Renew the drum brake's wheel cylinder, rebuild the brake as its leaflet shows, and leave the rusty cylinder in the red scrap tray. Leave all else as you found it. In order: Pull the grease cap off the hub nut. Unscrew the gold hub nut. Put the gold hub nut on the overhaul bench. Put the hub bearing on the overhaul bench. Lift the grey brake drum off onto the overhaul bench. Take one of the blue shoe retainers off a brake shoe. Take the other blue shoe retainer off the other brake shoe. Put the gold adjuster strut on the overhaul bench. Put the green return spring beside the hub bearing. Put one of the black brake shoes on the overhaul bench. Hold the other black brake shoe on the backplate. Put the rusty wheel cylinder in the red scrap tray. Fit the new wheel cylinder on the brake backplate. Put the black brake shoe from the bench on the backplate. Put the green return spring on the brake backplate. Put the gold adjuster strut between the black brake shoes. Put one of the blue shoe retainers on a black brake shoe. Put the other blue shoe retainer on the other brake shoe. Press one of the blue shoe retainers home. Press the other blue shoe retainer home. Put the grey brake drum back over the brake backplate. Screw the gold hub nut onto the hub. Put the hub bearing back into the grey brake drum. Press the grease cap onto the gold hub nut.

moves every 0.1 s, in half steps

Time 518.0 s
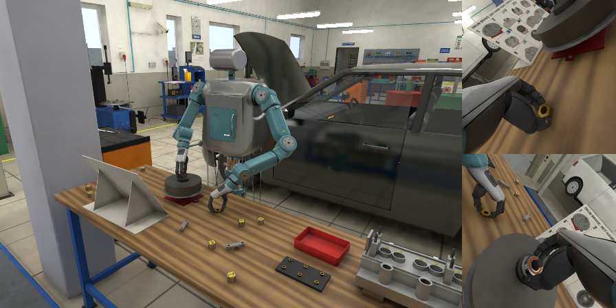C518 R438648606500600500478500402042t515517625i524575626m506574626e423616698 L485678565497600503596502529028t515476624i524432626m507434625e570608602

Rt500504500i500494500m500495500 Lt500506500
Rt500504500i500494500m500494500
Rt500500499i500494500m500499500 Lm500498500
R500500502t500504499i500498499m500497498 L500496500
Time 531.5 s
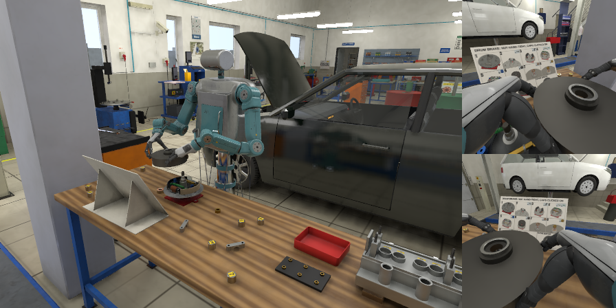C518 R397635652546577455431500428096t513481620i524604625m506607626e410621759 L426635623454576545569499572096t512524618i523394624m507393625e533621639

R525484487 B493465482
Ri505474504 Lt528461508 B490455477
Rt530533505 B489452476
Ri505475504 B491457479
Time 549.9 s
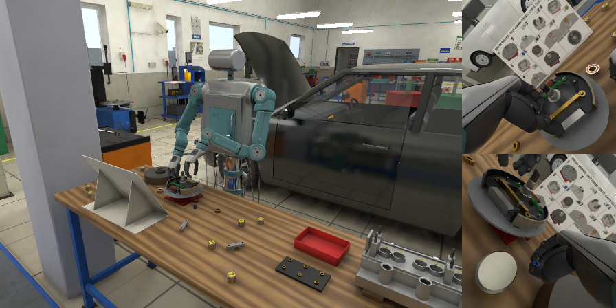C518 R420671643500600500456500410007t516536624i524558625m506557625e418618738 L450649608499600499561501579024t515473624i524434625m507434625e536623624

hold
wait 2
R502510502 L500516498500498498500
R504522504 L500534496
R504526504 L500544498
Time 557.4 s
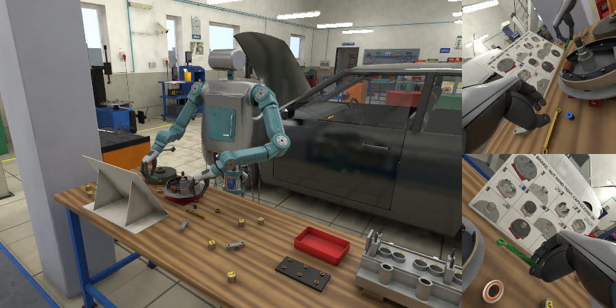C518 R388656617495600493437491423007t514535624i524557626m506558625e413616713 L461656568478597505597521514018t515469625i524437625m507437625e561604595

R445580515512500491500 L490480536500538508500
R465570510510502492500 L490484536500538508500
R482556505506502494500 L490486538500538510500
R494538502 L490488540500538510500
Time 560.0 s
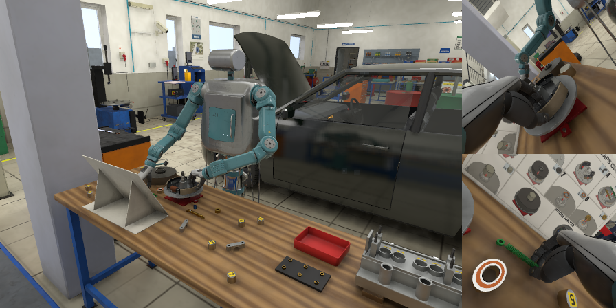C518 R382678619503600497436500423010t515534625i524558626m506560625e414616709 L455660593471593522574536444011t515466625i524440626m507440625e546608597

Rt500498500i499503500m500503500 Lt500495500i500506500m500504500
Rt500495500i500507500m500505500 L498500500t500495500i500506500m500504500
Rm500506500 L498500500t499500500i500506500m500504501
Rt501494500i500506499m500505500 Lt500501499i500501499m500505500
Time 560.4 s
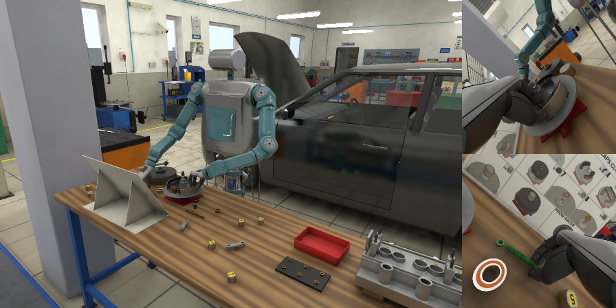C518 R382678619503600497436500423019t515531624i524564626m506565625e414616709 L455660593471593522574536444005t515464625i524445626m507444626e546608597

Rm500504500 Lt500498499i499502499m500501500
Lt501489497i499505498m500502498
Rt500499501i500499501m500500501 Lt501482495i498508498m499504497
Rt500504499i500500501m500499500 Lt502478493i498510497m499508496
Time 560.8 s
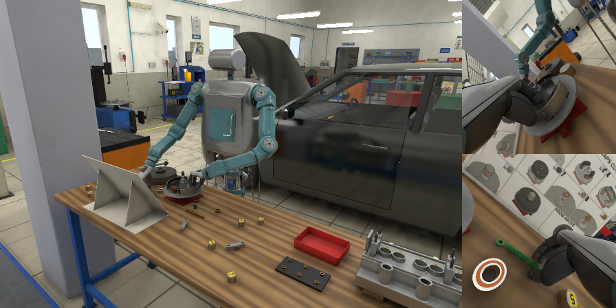C518 R382678619503600497436500423022t515529624i523566625m506566625e414616709 L455660593472593522574536444002t516462624i524445626m506444625e546608597

R500500500t501511497i500496499m500496499 L500498500t501480493i497510496
R500484500t502519494i499492497m500492497 L498490500i497511496
R502464500498494498500 L498480500t501482493
R504458500496484500500t501510497 L500470500
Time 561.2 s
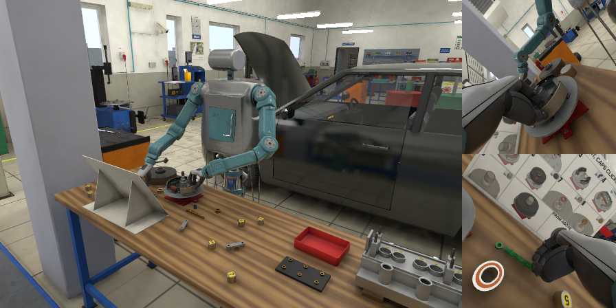C518 R382674619504600497439500421000t517546619i523559623m506559622e412616710 L455658593472593522575535444002t515461625i523445626m506444625e546608597

R508462502492474500500t498486505i501505503m500504503e469484527 L506470498
R512466503492466500500i501504502e465480530 L530478491
R516466501490464500500i501504502e465478528 L557492483
R520466499490464500500e469478525 L581512476
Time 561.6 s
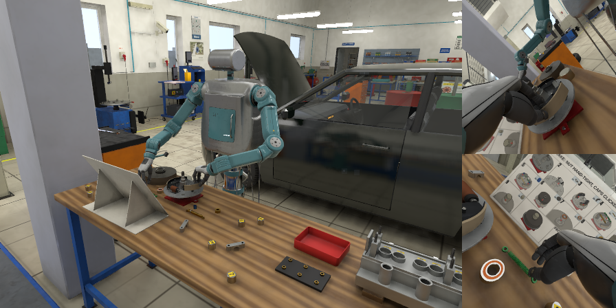C518 R385666619505600491460494409017t515532624i524563625m506563625e406612716 L463655590472593521574535443001t515461625i523445626m506444625e553606596

R522468501490464498500 L591526472
R518478501492472498500 L567524481500502500500
L528512491
hold
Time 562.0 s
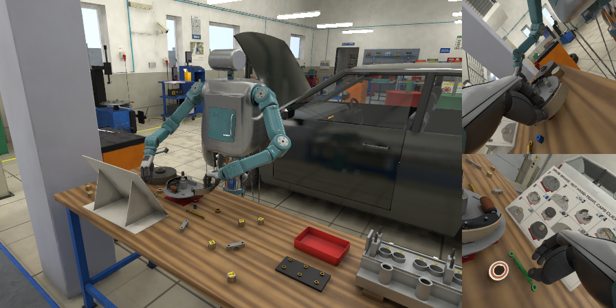C518 R388662619507599488474490404018t515531625i524563625m506563626e402608719 L474659587472593521574536443001t515461625i523445626m506444625e561606597

hold
hold
R504492500498492500500 L516504497
R508486500496484500500 L530512491
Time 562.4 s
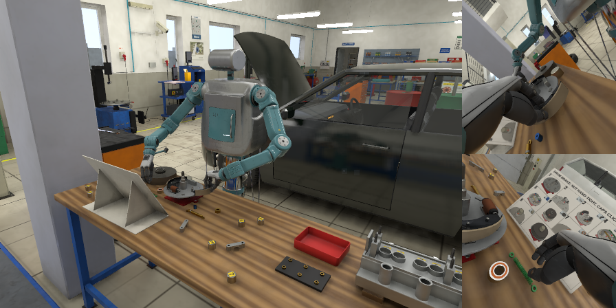C518 R389661619507599487478489403018t515531625i524563625m506563626e401608720 L476660586472594522574535443001t515461625i523445626m506444625e562606597

R514482501494478500500 L541524488
R522480501492474500500 L541532490
R526478501492468500500 L532532492
R528478501492466500500 L520524493
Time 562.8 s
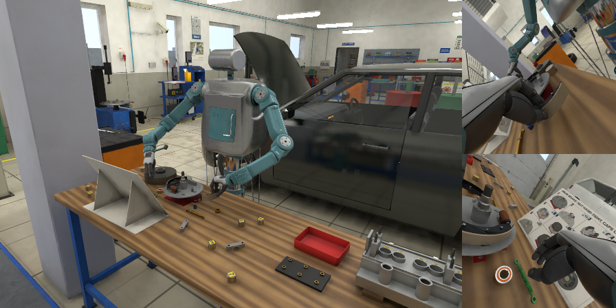C518 R394657619510598484499484401018t515531625i524563625m506563626e398605721 L484666584472593521574536443001t515461625i523445626m506444625e565606598

R532482501490466500500 L512518497
R534486500490466500500 L508514498m499509495
R536488500492464500500
R536488500492464500500 L502502500
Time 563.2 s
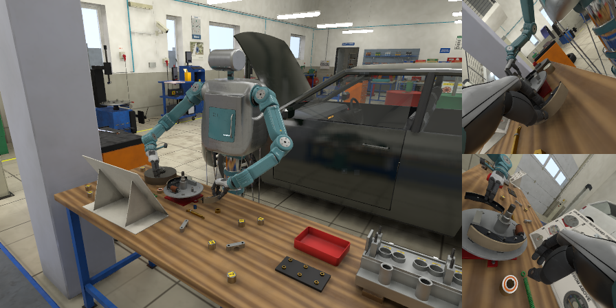C518 R401654619515597481524477406018t515531625i524563625m506563626e396603721 L485669584472593522574536443001t515461625i523445626m506444625e565607599

R534488500490466500500
R534490500490466500500
R536490500492464500500
R536492500492464500500
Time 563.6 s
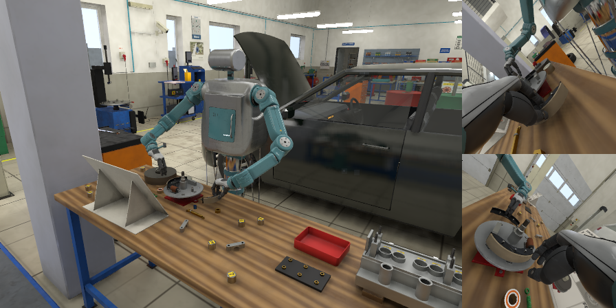C518 R409651619520596478547471417018t515531625i524563625m506563626e396603718 L485669584472594521574535443001t515461625i523445626m506444625e565607599

R536494500492466500500
R536494502492466500500
R534494500492466500500
R530496499492470500500
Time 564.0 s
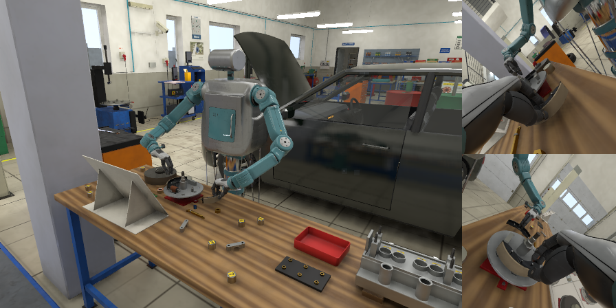C518 R417650619526594478566466433018t515531625i524563625m506563626e398604713 L485669584472594521574535443001t515461625i523445626m506444625e565607599

R526498499494476500500
R518498501496482500500 L500498500
R512498501496488500500
R508500500498494500500
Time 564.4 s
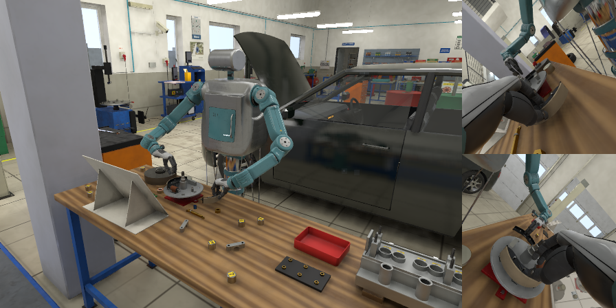C518 R420650619528593478574464443018t515531625i524563625m506563626e399605710 L485669584472594521574535443001t515461625i523445626m506444625e565607599

R504502500500496500500
hold
hold
hold
hold
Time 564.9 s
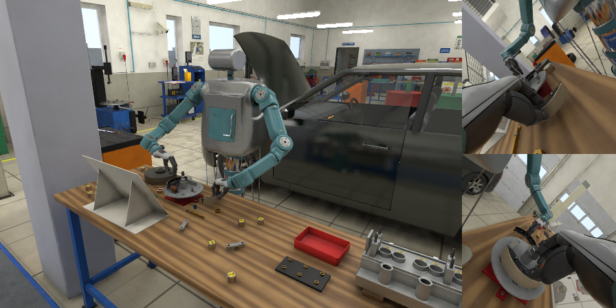C518 R421650619529593478574464443018t515531625i524563625m506563626e399605709 L485669584472594521574535443001t515461625i523445626m506444625e565607599

R498516502500502500500 L500510500502498498500
R496532504500504500500 L500520498504496494500
R498540504 L500522498
R500538502 L500520500t501487495i499508497m500507496
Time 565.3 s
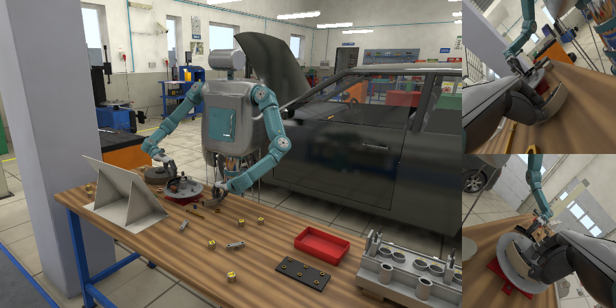C518 R420657620528593478573464442018t515531625i524563625m506563626e401606709 L485673584474594523576535445001t515461625i523445626m506444625e562608599

R500528500 L502516502t500495499i500503499m500502499
R500518500t500505500i500497500m500497500 L500512500t500501500i500499500m500499500
R502510498t500507500i500495500m500495500 Lt500501500i499498500m500499500
R504506496i500494500m500494500 L500500500t500501500i499497500m500498500
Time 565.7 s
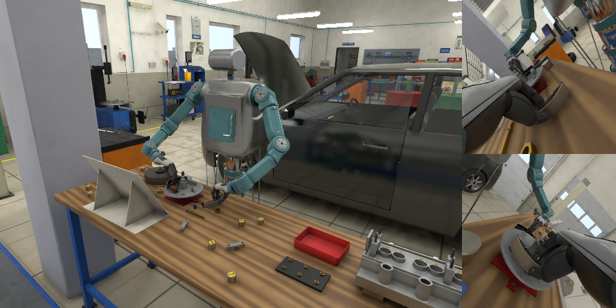C518 R421660619528593478573464442010t515535625i524560626m506560626e403608708 L485675584474594523576535445006t515464625i523444626m506443626e561609600

Rt500506500i500494500m500494500 Lt500502500i499497500m500498500
Rt500501500i500494500m500494500 Lt500505500i500493500m500494500
Ri500494500m500494500 Li501495500m500495500
Rt500504499i500496500m500499499 Lt501503500m500498500
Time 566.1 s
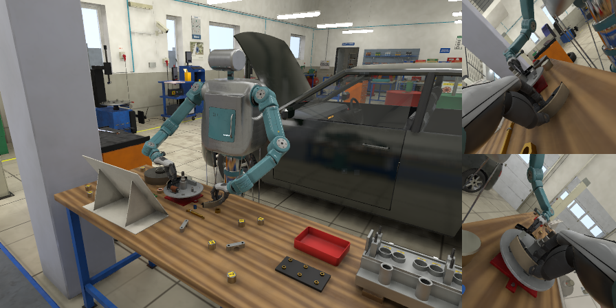C518 R421660619528593478573464442005t515535625i524555626m506555626e403608708 L486675584474594523576535445015t514468625i523438626m506437625e561609600

Rt501512496i499497498m500497497 Li501500500
Rt502520494i498495497m499494496
Rt502523492i498492496m499491496
Rt502521492i498491496m499491496
R502498498 L500498500
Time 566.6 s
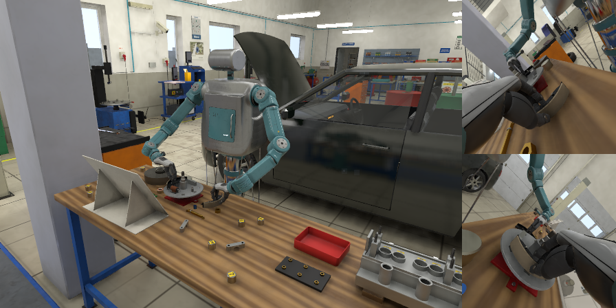C518 R421660619528593478573464442002t515539625i524555626m506556626e403608708 L486675584474594523576535445015t515468625i524439626m506438625e561609600

R502490498 L500480500500498498500
R502480500 L498462500500494496500t500501500i500499500m500499500
R502470500 L490456502500484494500t500507500i500493500m500493500
R500466498500504500500e483488511 L480458503500474490500t500512500i500487500m500488500
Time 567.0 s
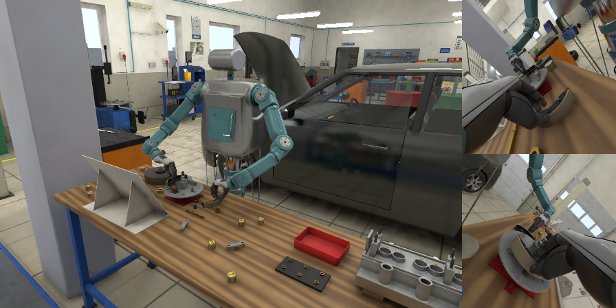C518 R421657619528594478573465442002t515539625i524555625m506556626e402607709 L485668584475595521580532449018t515470625i524437626m506437625e566607599

R498464500500512500500 L472460505501468488500t500513500i500487500m500487500
R492462508500520500500 L466464508503466488500t500509499i500491499e520482491
R485452513498528498500 L460468508503466488500e509484488
R481446515498534500500 L456470508503466486500
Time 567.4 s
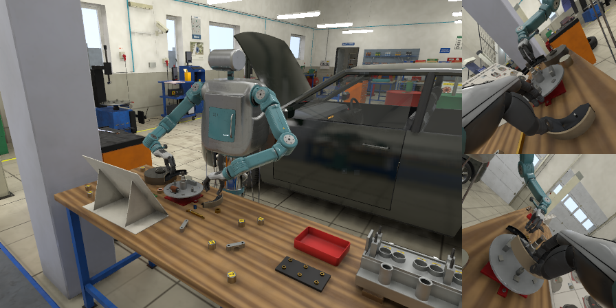C518 R419649620524594474565465432002t515539625i524555625m506556626e398604716 L478661585480597516592524471043t515482624i524424625m506424625e570603598

R475446519500536500500 L454474508503466486500
R471450521500536498500 L452478508501464486500
R467456524500534498500 L452480508501464486500
R463460526498534500500 L449482510503464486500
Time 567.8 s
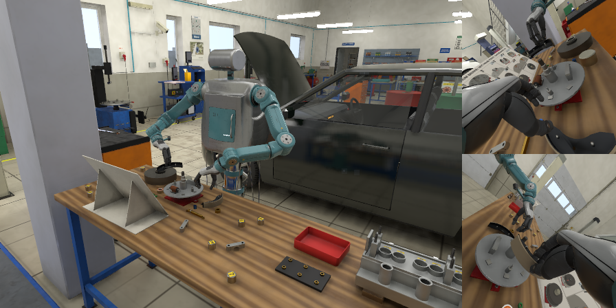C518 R413638624517594469545465418002t515539625i524555625m506556626e394600729 L468656586487598513599514496044t515482624i524424625m506424625e566603596

R459464530498536500500 L449486510503464486500
R457470530500536498500 L448488508501464486500
R457476530500534498500 L448488506501464486500
R459482528500532500500 L448490508501464486500
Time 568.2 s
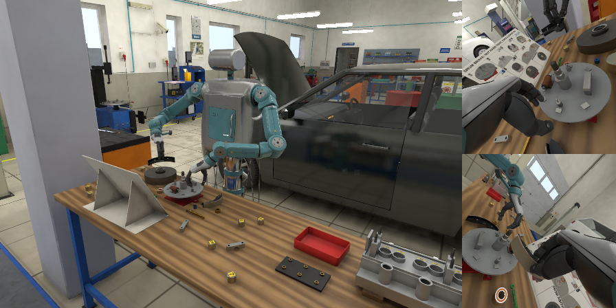C518 R403632631508593465522464409002t515539625i524555625m506556626e392594740 L457653588494599512598503522044t515482624i524424625m506424625e555608597

R467488522500526500500 L450492508501466486500
R475492517500520500500 L450492508501466486500
R483496511500512500500 L448494508501466486500
R490498508500508500500 L448496508501466486500
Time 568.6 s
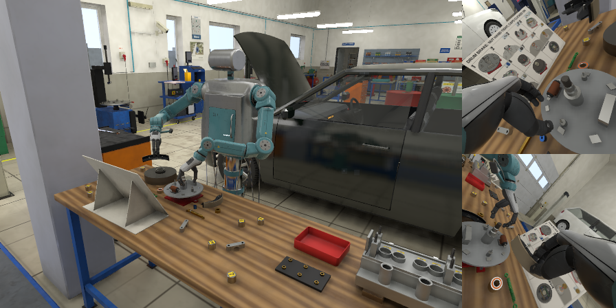C518 R398630635503594465508465407002t515539625i524555625m506556626e393593746 L446652590501599512589493546044t515482624i524424625m506424625e539610601

L447498510501464486500
Rt503519493i498490496m499490495 L448496508501464486500
L450498508501468486500
L452500508501470488500
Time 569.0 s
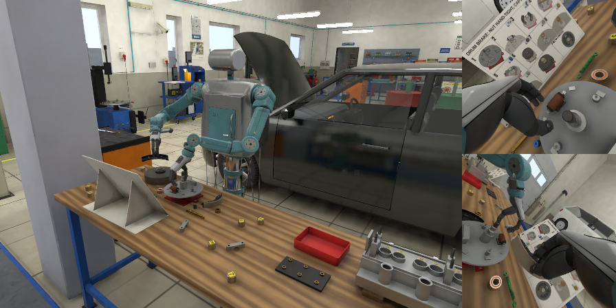C518 R397630635502594465506465407002t515539625i524555625m506556626e393593746 L435651592509599515573484567044t515482624i524424625m506424625e522609606

L462500506500474490500
L472498505500480492500
L482498503498488496500
L490500502498494498500
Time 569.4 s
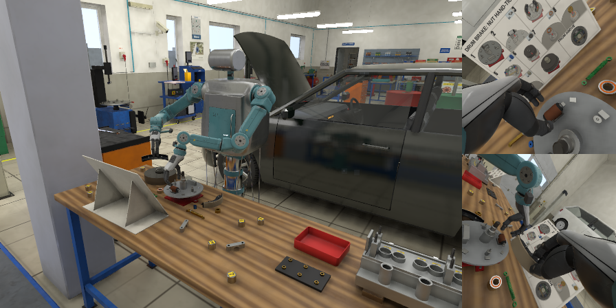C518 R397630635502594465506465407002t515539625i525555625m505556626e393593746 L429651593512598517561479577044t515482624i524424625m506424625e511606610

R500498500498500500500
L498500500
L498500500500500500500
hold
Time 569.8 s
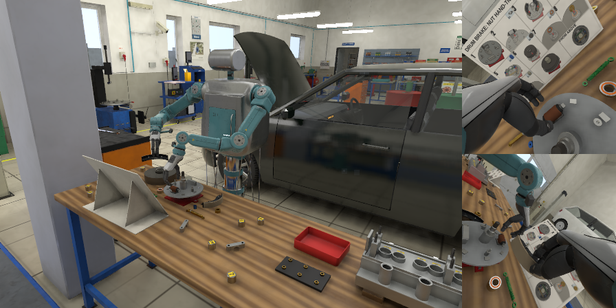C518 R397630635502593464506464407002t515539625i525555625m505556626e393593746 L428651593512598517560479577044t515482624i524424625m506424625e510605610

hold
hold
L502516502
L502536504
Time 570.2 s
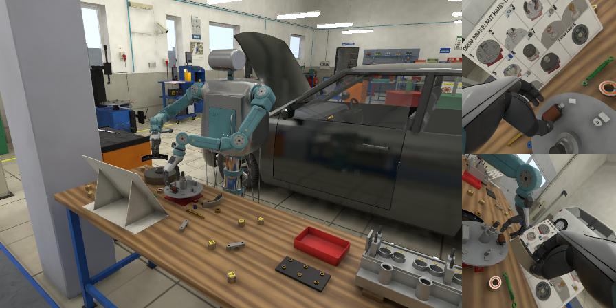C518 R397630635502593464506464407002t515539625i525555625m505556626e393593746 L428653593513598517560479578044t515482624i524424625m506424625e510606610

L502546504
L502546502t500497500i500502500m500503500
L502536500t500495500i500504500m500505500
L500522500i500504500m500505500
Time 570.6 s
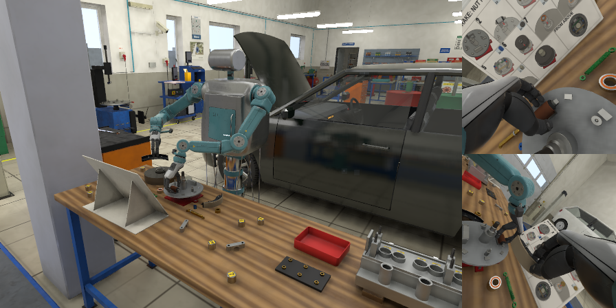C518 R397630635502593464506464407002t515539625i525555625m505556626e393593746 L428662593513598517560479578038t515479624i524426625m506427625e510608612

Lt500496500i500504500m500505500
Lt500497500i500504500m500505500
Lt500497500i500504500m500505500
Lt500497500i500504500m500505500
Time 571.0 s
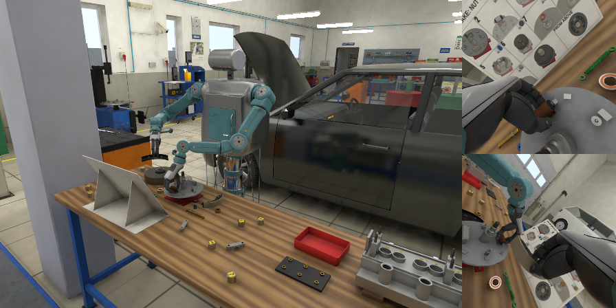C518 R397630635502593464506464407002t515539625i525555625m505556626e393593746 L428662593512598517560479577029t515476624i524431625m506433625e510608613

Lt500497500i500504500m500505500
Lt500496500i500504500m500505500
Li500504500m500501499
Lt500496500i500504500m500500499
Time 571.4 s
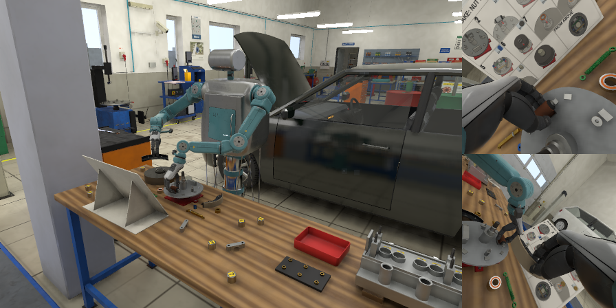C518 R397630635502593464506464407002t515539625i525555625m505556626e393593746 L428662593512598517560479577023t516473624i524435625m506435626e510608613

Lt500501500i500504500
Lt500496499i499501500m500504499
Ri497489496 Lt501489497i499504498m500507498
Lt502481494i499507497m500510496
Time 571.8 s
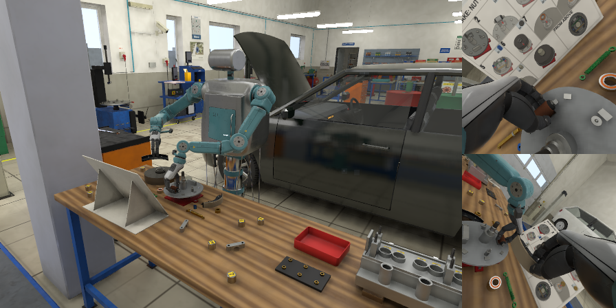C518 R397630635502593464506464407002t515539625i524555626m505556626e393593746 L428663593512598517560479577021t516472624i524436625m506437625e510608613

Lt502481494i499508497
Lm499509497
Lt501482495
hold
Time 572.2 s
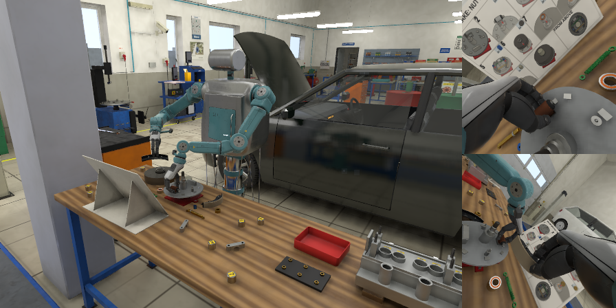C518 R397630635502593464506464407002t515539625i524555626m505555626e393593746 L428663593512598517560479577019t516471624i524437625m506437625e510608613

hold
hold
L500490500
L500478500
L502470498
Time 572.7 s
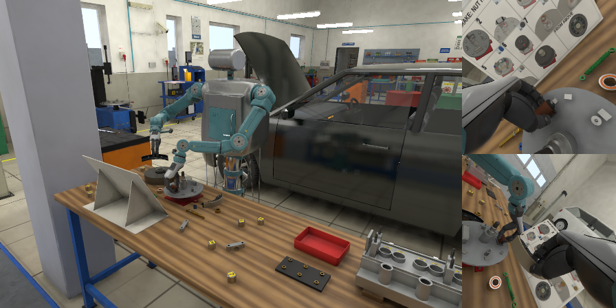C518 R397630635502593464506464407002t515539625i524555626m505555626e393593746 L428660593512598517560479577019t516471624i524436625m506437625e510608612

L510464498500502500500
L530456495500508500500
L555452491500514500500
L577458486500516498500
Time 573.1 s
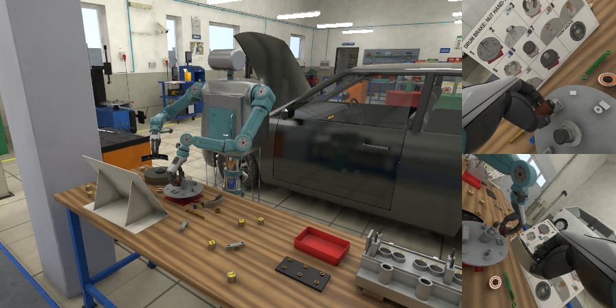C518 R397630635502593464506464407002t515539625i524555626m505555626e393593746 L434652592513598515564480574019t516471624i524436625m506437625e517609608

L593464484502518498500e588510460
L603474483502520498500e602506463
L607484483500520500500e608502469
L607492483500520500500
